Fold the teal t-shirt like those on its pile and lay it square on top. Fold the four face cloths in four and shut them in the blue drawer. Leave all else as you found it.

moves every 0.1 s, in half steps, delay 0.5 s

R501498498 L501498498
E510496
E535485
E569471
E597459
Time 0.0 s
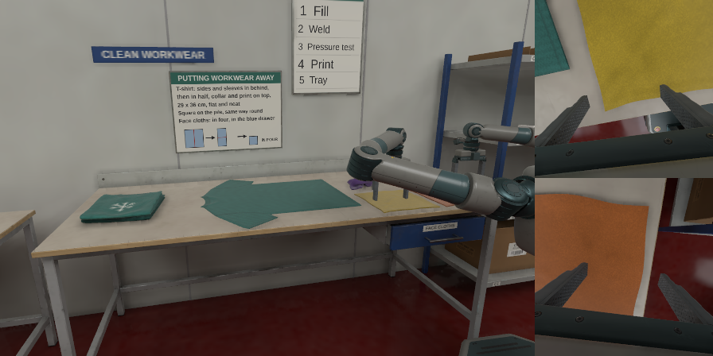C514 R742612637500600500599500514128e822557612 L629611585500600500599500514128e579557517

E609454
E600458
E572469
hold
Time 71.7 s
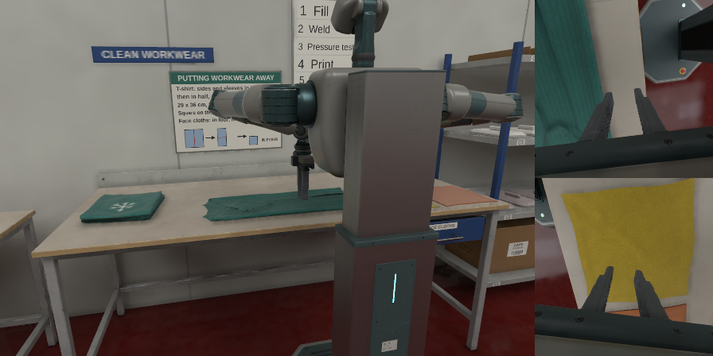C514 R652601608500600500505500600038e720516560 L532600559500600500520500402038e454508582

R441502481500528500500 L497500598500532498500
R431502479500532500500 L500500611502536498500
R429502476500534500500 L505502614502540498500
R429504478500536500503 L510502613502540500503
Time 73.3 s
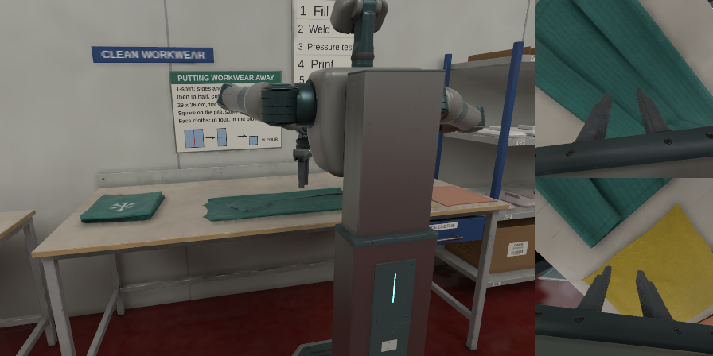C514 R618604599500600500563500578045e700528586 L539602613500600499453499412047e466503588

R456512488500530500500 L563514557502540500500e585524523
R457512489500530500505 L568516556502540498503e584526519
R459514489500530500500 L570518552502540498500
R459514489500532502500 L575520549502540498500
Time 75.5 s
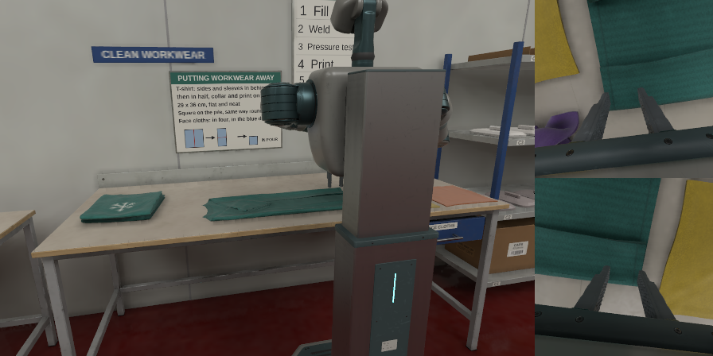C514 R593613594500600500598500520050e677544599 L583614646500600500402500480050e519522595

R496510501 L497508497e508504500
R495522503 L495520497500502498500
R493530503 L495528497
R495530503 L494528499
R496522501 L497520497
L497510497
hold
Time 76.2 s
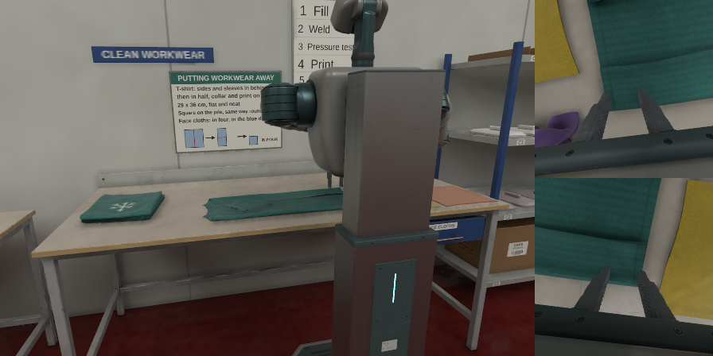C514 R593615594500600500598500520050e677546599 L582615646500600500402500480050e519522595

hold
hold
L498498498
R498500498 L498500498
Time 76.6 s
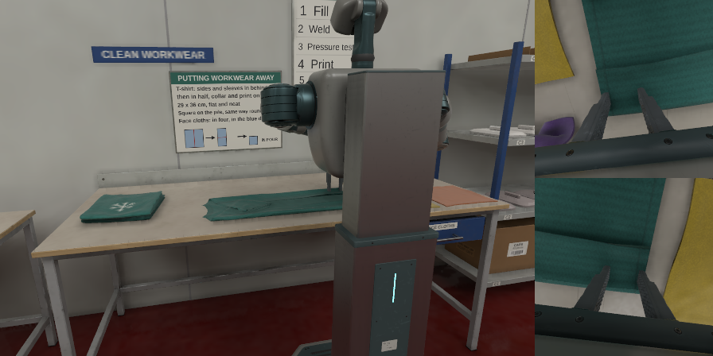C514 R592619595500600500598500520050e676548598 L582619646501600500402500481050e519525594

R498502498 L498504498
R498504498 L498504498
R498504498 L498506498
R498504498 L499506496
R498504498 L499506496
R498506500 L499506496
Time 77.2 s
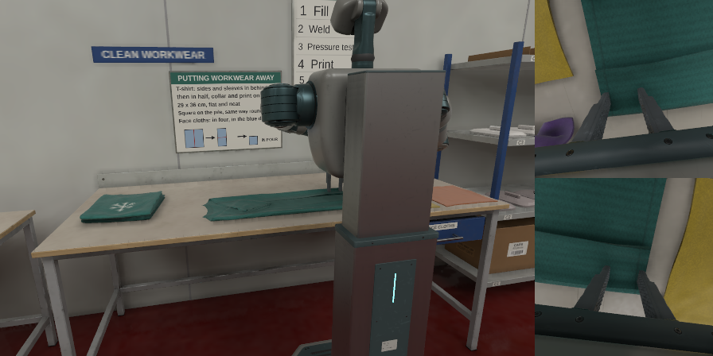C514 R592620594500600500598500520050e676548598 L582620646500600500402500481050e519525594

L498506498
hold
R497502497500500500496 L497504495500500500496
R495502497 L495504495
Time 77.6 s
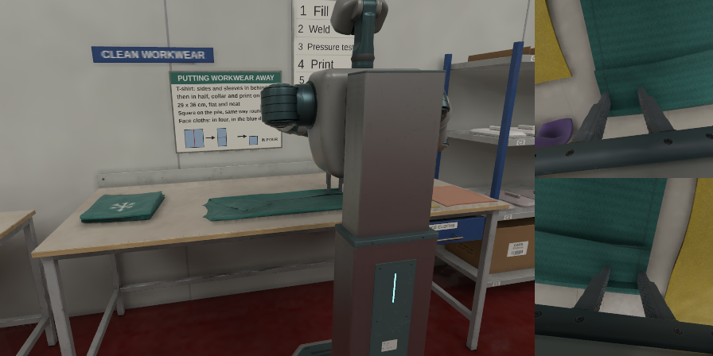C514 R592621594500600500598500520050e676549598 L582621646500600500402500481050e519526594

R493502496500500500496 L491504496
R491502496 L491504496500500500496
R491504496500500500496 L489504495
R489502495 L489504495500500500496
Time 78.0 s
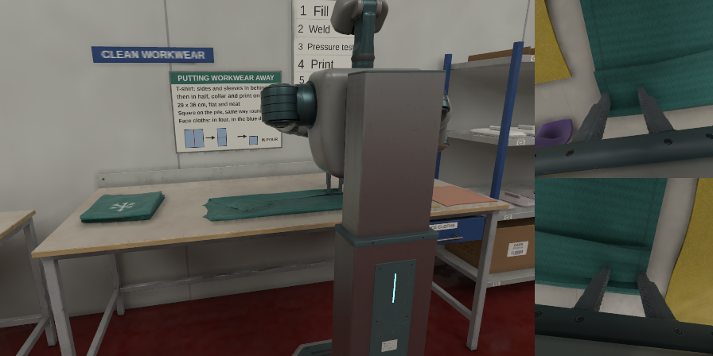C514 R592621595500600500598500520047e676549598 L582621646501600500402501481049e520526594

R489502495500500502496 L487504495
R489502495 L487504495500500502496
R491504496500500500496 L487504495
R489504495500500500500 L487504495500500502496
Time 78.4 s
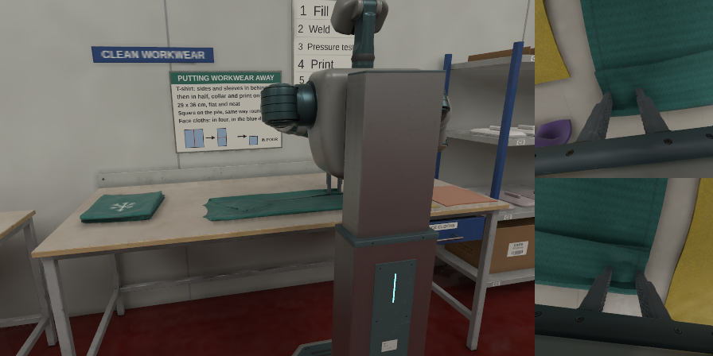C514 R591621594500600500598500520039e675549598 L581621646501600500402501481043e518526594

R489502495500500500496 L487504495
R489502495 L487504495500498500496
R489502495500500500496 L486504497
R489504495 L486504497500500500496
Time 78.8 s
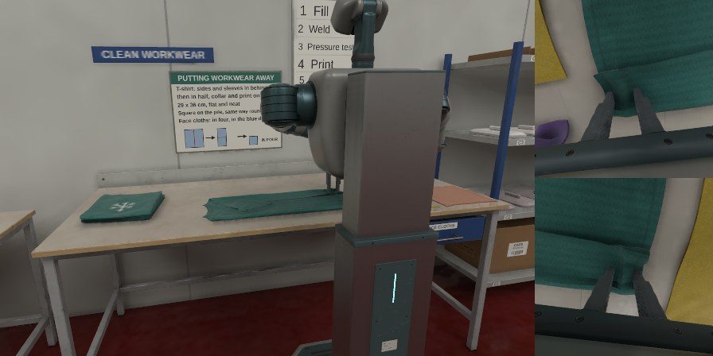C514 R590621594500600500598500520032e674550599 L580621646501600500402501481035e517526594

R491504496500500500496 L486504497
R491504496 L487504495500500500496
R491502496500500502496 L489504495
L489504495500500502496
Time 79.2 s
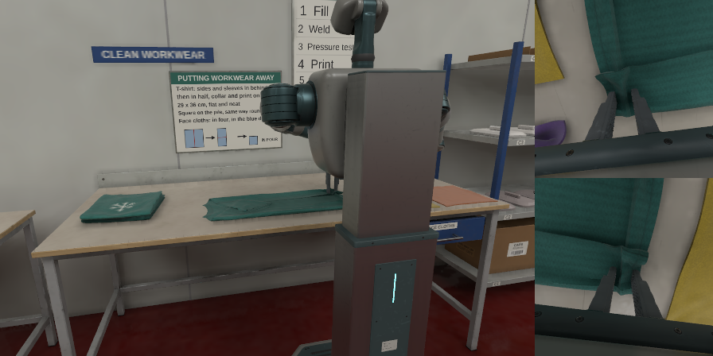C514 R588621594500600500598500520024e672550599 L578621645501600500402501480028e515526595

R495504497500500500496
R497504497500500500500 L493504496500500502496
R497504497500500500496
L497506497500500500496
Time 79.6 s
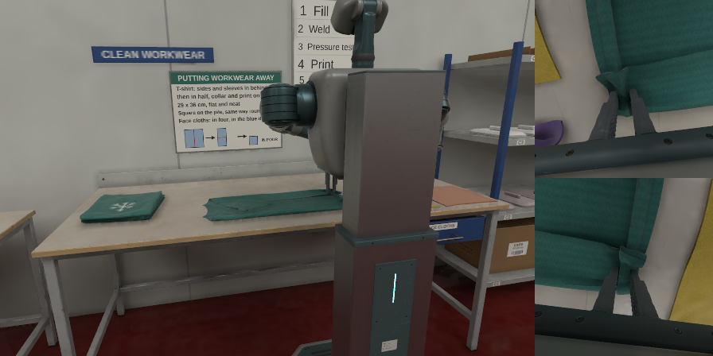C514 R587621594500600500598500520018e671551600 L577621645501600500402501480022e513525595

R497504497500500500496 L497504497
L497504497500500500496
R498502498
L497506497500500500497
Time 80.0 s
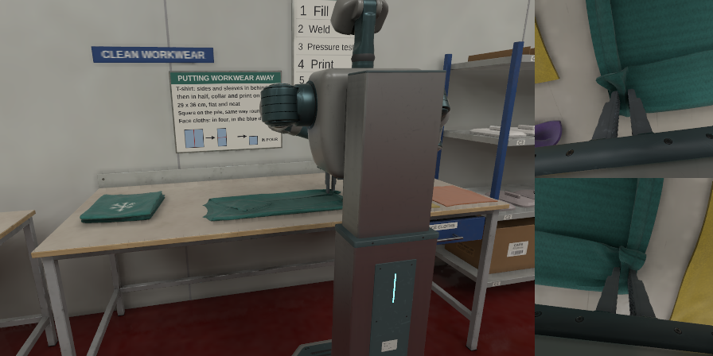C514 R586621594500600500598500520014e670551600 L576621645501600500402501481017e513525595

R498504498500500502497 L497504497
R498504498500500502497
hold
L497504497500500502497
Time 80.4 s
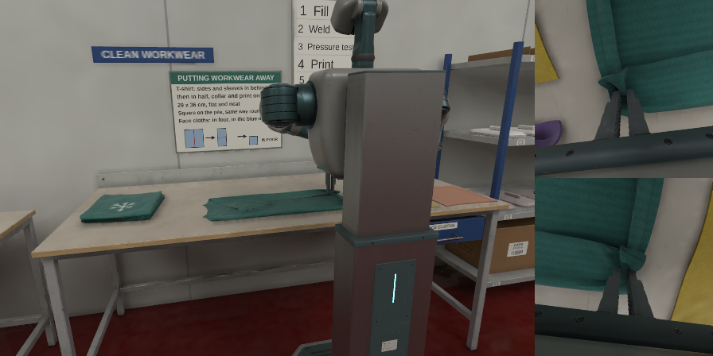C514 R586621594501600500598499520013e670551600 L576621645501600500402501481012e512525595

L497504497500500502506
L497504497500500500506
hold
R499502496498500500497
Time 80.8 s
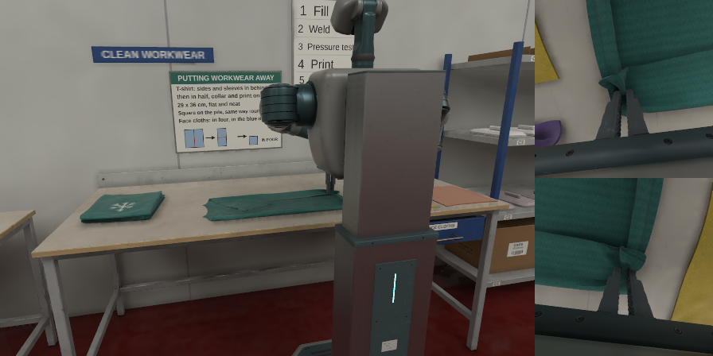C514 R586621594500600500598500520012e670551600 L576621645501600501402501481010e512525595

hold
hold
R498504498500500500500
hold
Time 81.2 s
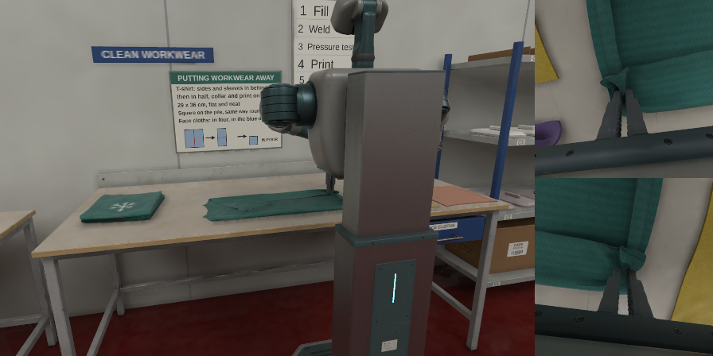C514 R586621594500600500598500520012e671551600 L576621645501600501402501481009e512525595

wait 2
R497494497 L495494497
R495482495 L493484496
R491464494500500500497 L488464497498500502500
R487448493 L486446497
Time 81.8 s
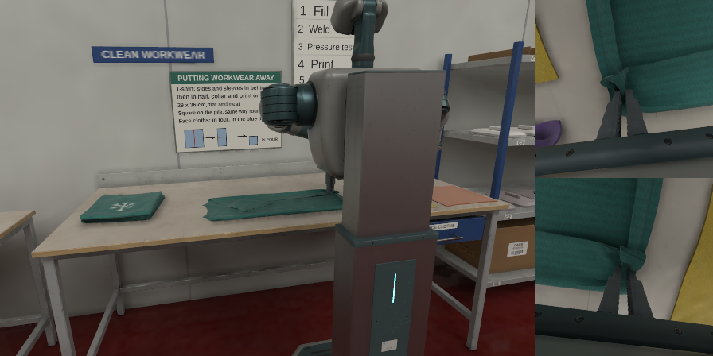C514 R586621594500600500598500520012e670551600 L576621645501600501402501481009e512525595

R483432492500500500497 L483430494
R479424491 L479422491e470448504
R475420492500500498500 L475418492
R471420492 L471420492500498498500
R469422491501500494500 L469422491499498496500
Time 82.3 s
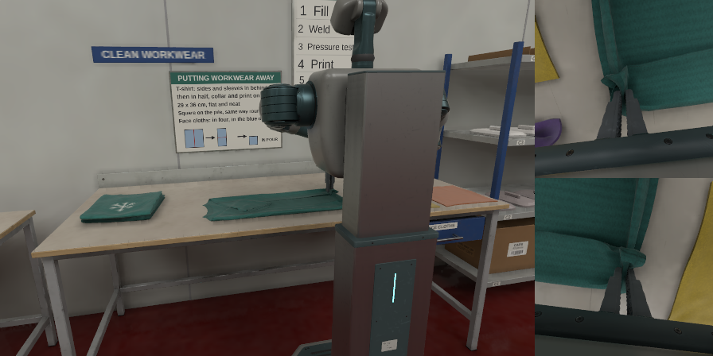C514 R585616593500600500598500520009e669549601 L575617645500600500402500481009e510522595

R466424488502500492500e435440543 L465424492501500494500
R462426487502500492500e428420546 L461424489500500492500
R459426489502500490500e428402548 L457426489502500492500
R456428488500500490500e425404541 L454428488502500492500
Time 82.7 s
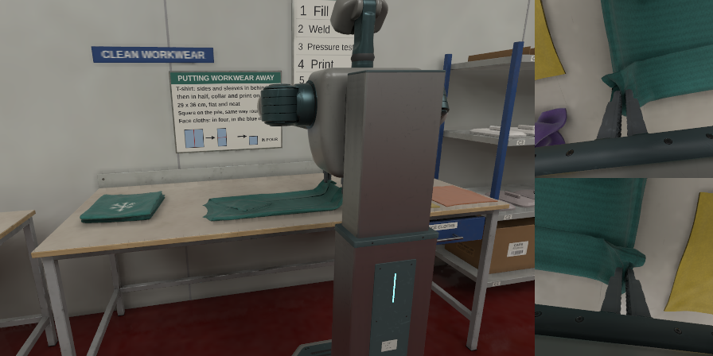C514 R582603592500600500598500520008e664543606 L571604644500600500402500480009e504513596

R454428488500500492500e423396534 L452428487502500492500
R450430487500500492500e420398527 L450430487500500492500e432462483
R448432486502500492500e418412519 L448432484500500492500
R448436486502500492500e423430514 L450436485500500492500
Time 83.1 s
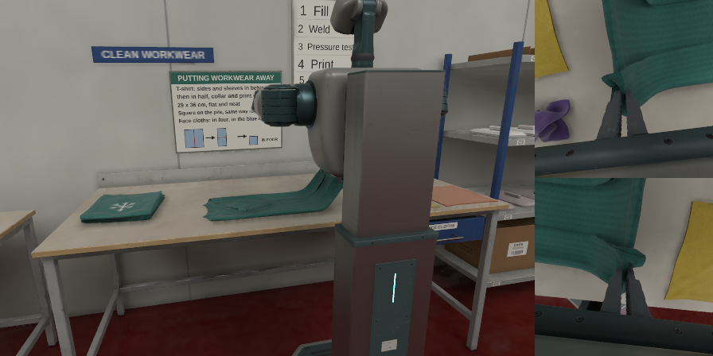C514 R576591591504600501598495520008e653532614 L565591643504600501402504480009e493505595

R452446485502500492500 L452446485502500492500
R462460487e446446504 L462460487
R471468492501500496500e463448502 L471466494501500496500
R485480495e482462500 L485480495
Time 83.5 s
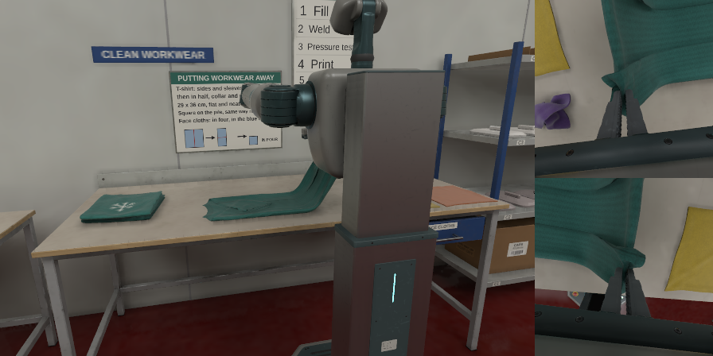C514 R567579590509600502598490520008e639514619 L557579642509600502402509480008e481498593

Re490484498
hold
hold
hold
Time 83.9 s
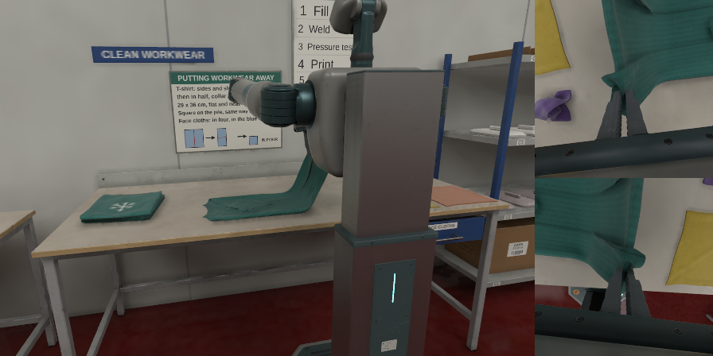C514 R560571588513599503597487519008e628504620 L550571640513599502403513480008e472493590

hold
hold
R500500498
hold
